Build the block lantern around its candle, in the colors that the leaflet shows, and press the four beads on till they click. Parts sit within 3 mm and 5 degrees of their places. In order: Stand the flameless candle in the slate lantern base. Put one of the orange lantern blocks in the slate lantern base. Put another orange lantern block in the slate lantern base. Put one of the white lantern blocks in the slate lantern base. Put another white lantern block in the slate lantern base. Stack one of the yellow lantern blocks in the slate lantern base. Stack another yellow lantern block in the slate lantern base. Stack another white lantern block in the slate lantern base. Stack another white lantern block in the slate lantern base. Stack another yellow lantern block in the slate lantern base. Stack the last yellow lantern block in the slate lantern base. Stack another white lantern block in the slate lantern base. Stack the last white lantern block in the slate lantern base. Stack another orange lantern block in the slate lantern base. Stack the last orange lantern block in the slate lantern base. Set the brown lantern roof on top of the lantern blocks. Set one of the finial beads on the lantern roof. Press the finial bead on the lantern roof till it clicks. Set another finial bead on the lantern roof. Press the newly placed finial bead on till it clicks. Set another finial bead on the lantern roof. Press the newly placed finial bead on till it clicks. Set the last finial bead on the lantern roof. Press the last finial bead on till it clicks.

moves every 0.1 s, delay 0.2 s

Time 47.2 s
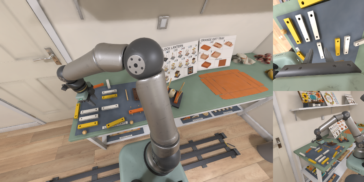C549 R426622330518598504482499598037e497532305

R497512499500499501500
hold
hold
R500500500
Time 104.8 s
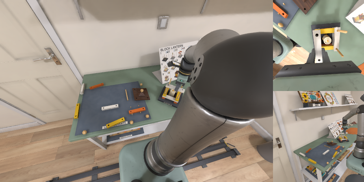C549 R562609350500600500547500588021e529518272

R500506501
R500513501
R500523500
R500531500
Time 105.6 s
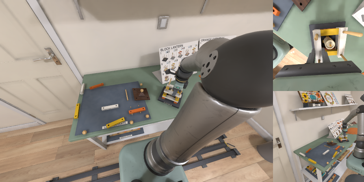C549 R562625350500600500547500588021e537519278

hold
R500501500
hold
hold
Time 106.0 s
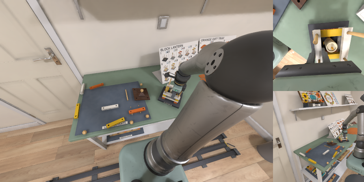C549 R562628350500600500547500588021e538519279

R500500500500500500510
R500500500500500500505
hold
hold
R500495500
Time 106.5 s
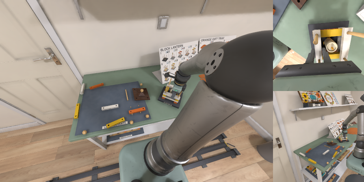C549 R562628350500600500547500588026e538519279

R500487500
R501475500
R500460500
R495454499500503500500
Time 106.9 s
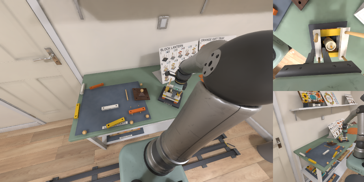C549 R562622350500600500547500588026e535519276

R486458497500508500500
R485470497500508500500
R492487498500504501500
hold
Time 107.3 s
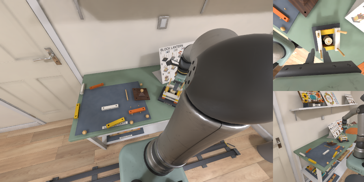C549 R558604349501600500554499584026e524518270

hold
Re505500498
hold
hold
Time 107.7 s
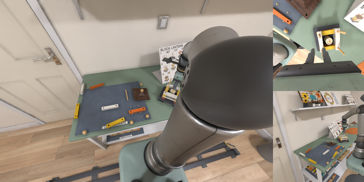C549 R557603349500600500555500583026e525518269

Re505500498
hold
R497501500500502500511
R480504495500512500500e497499491
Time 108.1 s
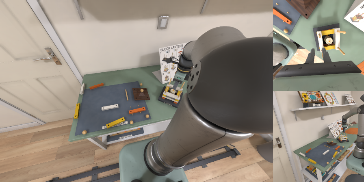C549 R557603349500600500555500584026e526518268

R460509490500524500500
R450511488500529500500
R450511488500530500500
R449511487500530500500
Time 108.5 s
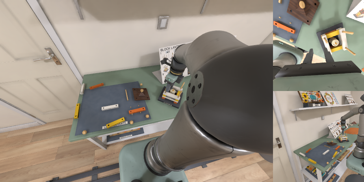C549 R542607346500600500578500563037e523518262

R448512486500530500500
R449512485499531501500
R450511483500531501500
R451511482500530501500
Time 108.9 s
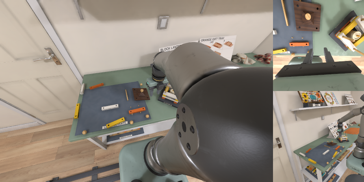C549 R519612339500600500598500520037e518519256

R452511480500530501500e488504487
R455511479500531501500e486504486
R456510477500531501500e491503488
R458510476500530501500e498502490
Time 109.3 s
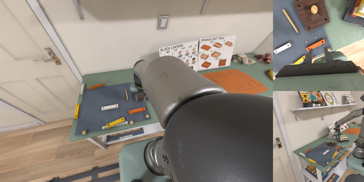C549 R498617330500600500596500474037e513520250

R458511474500530501500e503501493
R458511472500530501500e504501496
R458511471499530501500e502500499
R460512472499530501500e497501501
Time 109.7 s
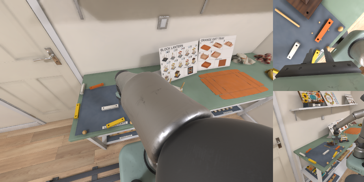C549 R479622319500600501574500433037e513521246

R464514476500528500500e496500506
R476518484500518500500e502496519
R489520493500507501500e505494527
R496513498
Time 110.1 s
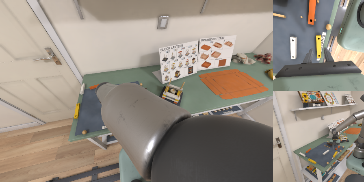C549 R465629308501600500544500410037e512520250

R498504500
hold
hold
hold
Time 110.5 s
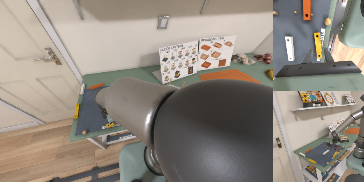C549 R464632307500600500543500410037e513519255

R500506500
R500511500
R500513500
R500513500500499500500
R500513500e495501511
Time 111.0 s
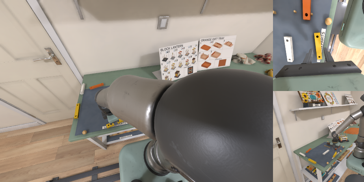C549 R464636307500600500543500410037e514519261

R499513500e485503498
R499512500e479504490
R500508501e484503492
R501504500
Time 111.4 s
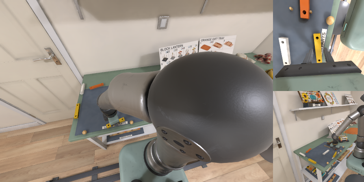C549 R463641307500600500544500410037e509520262

R500501500
R500500500500500500463
hold
hold
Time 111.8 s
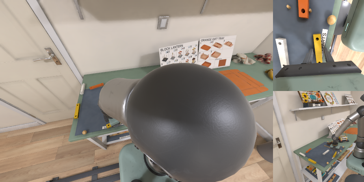C549 R464643308500600500544500410036e507520261

hold
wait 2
R500488500
R501480500e546493532
R508483503499499500500e554496548
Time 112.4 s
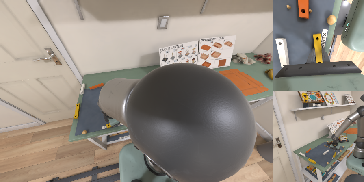C549 R464642308501600500544500410021e511519262

R513486509499498500500e547501540
R515486511500498500500
R515487510501497500500
R515488510501497500500
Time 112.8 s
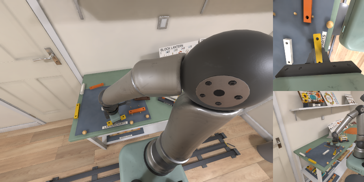C549 R467635310500600499545500411021e532519279

R526486516500496500500
R541482526500493499500
R550480531500491499500
R551480532500491499500
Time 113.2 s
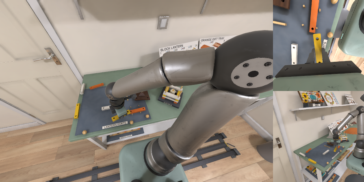C549 R478628317500600500551500414021e553524286

R552480531500492499500
R553480529500492499500
R554479527500491499500
R555479524500491499500
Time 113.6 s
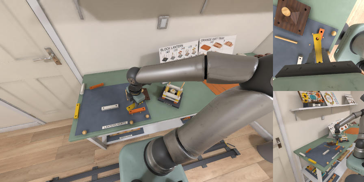C549 R501619331499600500562501421021e578534285

R556479520500490499500
R557479516500490499500e532526484
R559480514500490499500e529526484
R560482513499490499500e524523484
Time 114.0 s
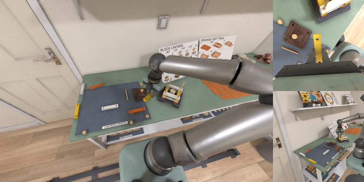C549 R526609341499600501572501431021e594546278

R559485515499491499500e519521488
R559490518500490499500e517521493
R559495520500490499500e515520499
R556500523500491499500e511515502
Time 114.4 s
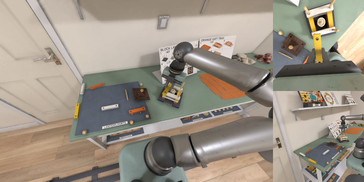C549 R552602347499600500581501442021e604557273

R541508519500493499500e502502500
R522514511500496499500e499498498
R509511504500498499500e499499499
R502505502
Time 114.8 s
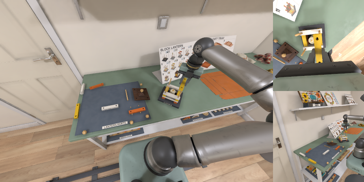C549 R574604355500600500588500452021e607561273

hold
hold
hold
R500503500
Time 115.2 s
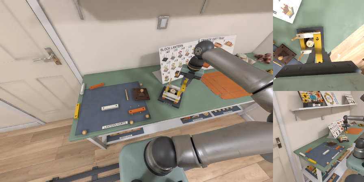C549 R575606356500600500588500453021e607561273

R500506499
R500507499
R500507500
hold
hold
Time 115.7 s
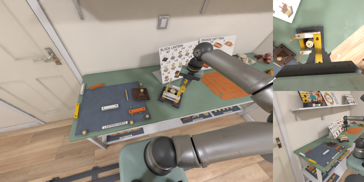C549 R575608356500600500588500453021e607562272

hold
R500508500
R500518500
R500528500e507512501
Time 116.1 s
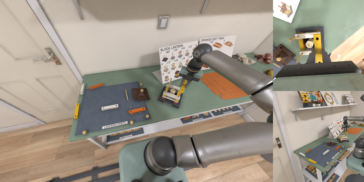C549 R575609356500600500588500453021e608562272

R499532500e509515502
R500526500
R500515500
R500507500
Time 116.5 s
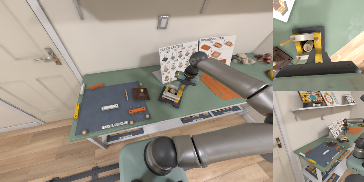C549 R575622356500600500588500453021e610567273

hold
hold
R500500500500500500510
R500500500500500500505
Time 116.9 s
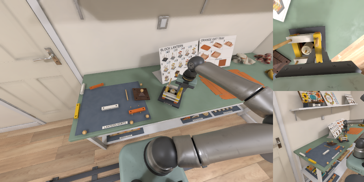C549 R575624356500600500588500453021e611567273

hold
hold
R500498500
R500492500
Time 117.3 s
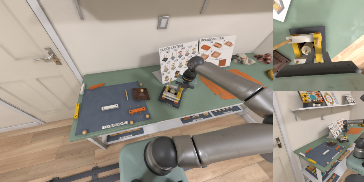C549 R575624356500600500588500453026e611567273

R500483500
R500469500e494490499
R497459499e492487500
R482463497500498500500
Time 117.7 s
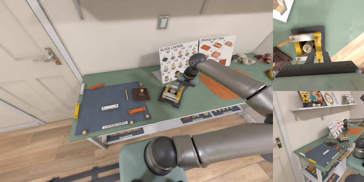C549 R575616356500600500588500453026e609564272

R465473495500496500511
R451489494500494500500e489486512
R444502492500493500500e490490518
R441508491499492500500e488490521
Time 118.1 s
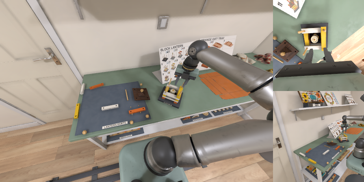C549 R561604354500600501591500458037e604557275

R440508491500492501500e485488524
R440508492500493501500e483487526
R440508491500493501500e479486529
R439509492500493501500e475486531
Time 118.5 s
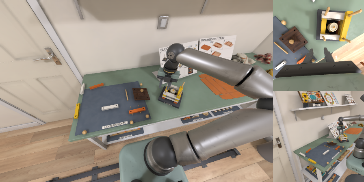C549 R534608350501600500595500469037e597552286

R440508491500493500500e471485532
R440508491500493500500e467485532
R440508492500492501500e463486531
R440508492500492501500e459487531
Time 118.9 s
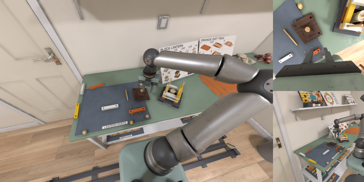C549 R507611346501600500598499479037e584545299

R440508492500493501500e455488530
R439508492500493501500e452490528
R439508492500493501500e450493527
R439508492500493501500e449497526
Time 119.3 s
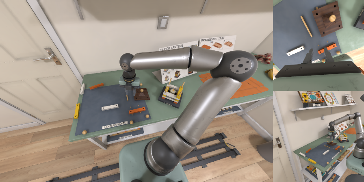C549 R481615342501600500600499491037e564539313

R440508492500492501500e448501525
R440508492500492501500e447505524
R440508492500493501500e446509523
R439508492500493501500e445514521
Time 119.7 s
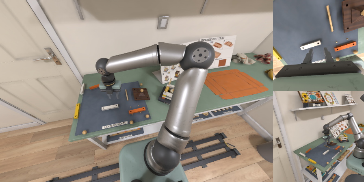C549 R454619338500600500600500502037e541539324

R439508492501493501500e445517518
R439508493501493501500e444520515
R439509493500492500500e443522511
R439509493500492500500e443524507
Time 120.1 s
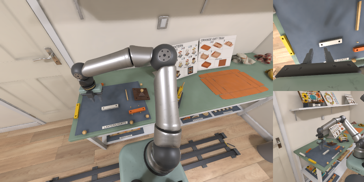C549 R427622334500600500599500513037e516546332

R440509492501493501500e444525503
R442512492501493501500e446527498
R448515494500493501500e450527495
R467519497500496500500e468521497
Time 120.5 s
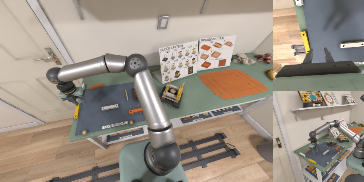C549 R401626330500600500597500525037e490557333

R487519500e486513501
R496512502
R499505501
hold
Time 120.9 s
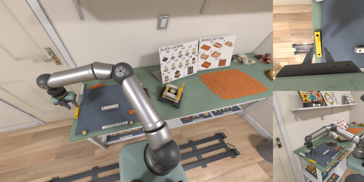C549 R392633329501600500596500528037e481564332

hold
hold
hold
R500505500
R500511500
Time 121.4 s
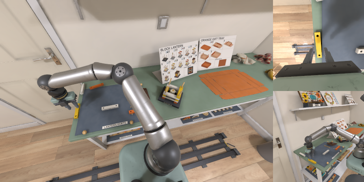C549 R392633329500600500596500528037e481564333

R500517501
R500520501
R500518500
R501513500
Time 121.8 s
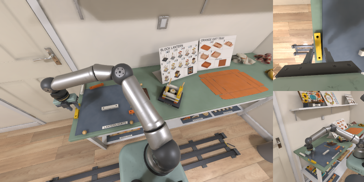C549 R391640330500600500596500528037e480566334

R500507500
hold
hold
R500500500500500500463
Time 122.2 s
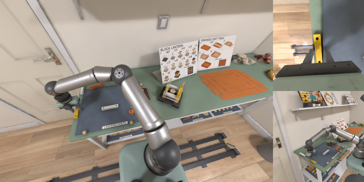C549 R392644330500600500596500528037e480567334

hold
hold
hold
hold
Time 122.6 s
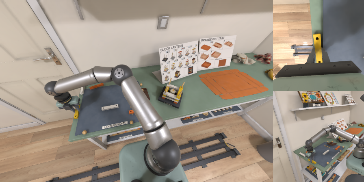C549 R392644330500600500596500528021e480567334

hold
R501489500e503498500
R505479501e507492499
R521474505500503500500e523482502
R541475510500506500500e541473505
R554479513500507500500e552470504
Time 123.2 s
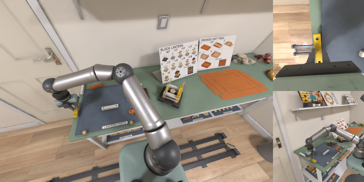C549 R396636330500600500597500526021e485563334

R559485513500508500500e556472501
R561487513499509500500e557475497
R561487513499508499500e557477493
R561487514499508499500e556479488
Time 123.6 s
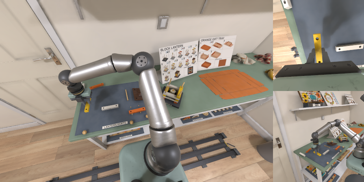C549 R421628336499600500599501514021e510550335

R561488514500508500500e556480484
R562488514500508499500e555483480
R562487514499509499500e553486477
R561487514499509500500e552490475
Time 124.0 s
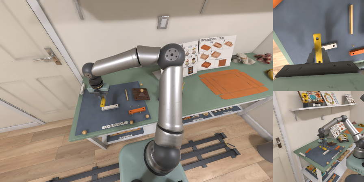C549 R448623343500600501600500502021e535541328

R561487514500508500500e550493473
R561488514500508499500e547497473
R561488514500508499500e545500473
R561487514499508500500e543503472
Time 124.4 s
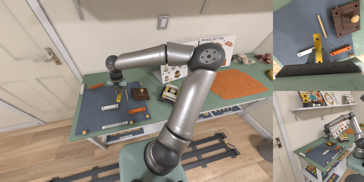C549 R476617349500600501599500489021e558538316

R561487514499509500500e540506472
R562488514500509499500e537507472
R561487514500508499500e533508473
R561487515500508500500e530509474
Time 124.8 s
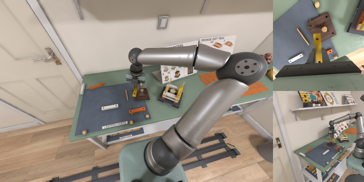C549 R503611355500600500597500476021e576540303

R561488515500508500500e526510475
R561488514500508499500e522509477
R561487514500509499500e518509480
R560488514500509499500e515508483
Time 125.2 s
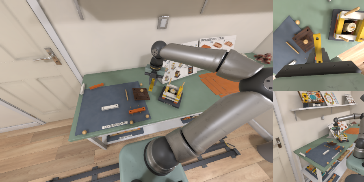C549 R530606361499600500593501464021e588545291

R556490513500507499500e512507488
R539500510500505500500e509506493
R519510505500503500500e506506498
R507508503
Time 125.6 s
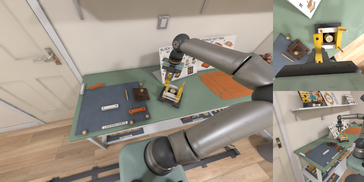C549 R553603366499600500589501454021e594548286

R502502501
hold
hold
R499504500
R500507500
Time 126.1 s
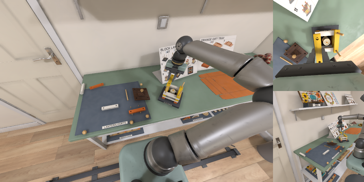C549 R555604367500600500588500453021e595549286

R500507500
R500506500
R500504500
hold
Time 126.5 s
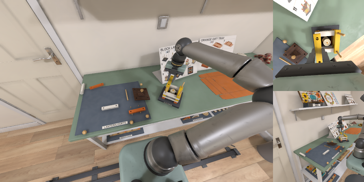C549 R555607367500600500588500453021e595550286

hold
R500508500
R500518500
R500527500e507509505
